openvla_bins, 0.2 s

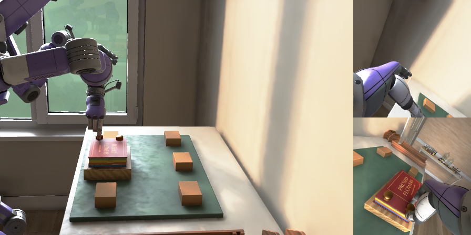R -277 62 1434, -5 95 31, 11 31 -94, 10, tips 15 29 124, 15 63 125, 7 45 63, -11 43 56. L -314 -253 1747, 60 65 -47, -72 18 -67, 96, tips 15 12 123, 21 -106 124, 4 -106 125, -13 -107 122. Base. Camera 625, 5 -95 -31

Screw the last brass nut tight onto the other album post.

128 128 128 125 206 153 0 128 128 128 128 128 128 128 128 128 128 128 128 128 128 128 128 128 128 255 128 128 128 128 128 128 128 128 128 128 128 128 128 128 128
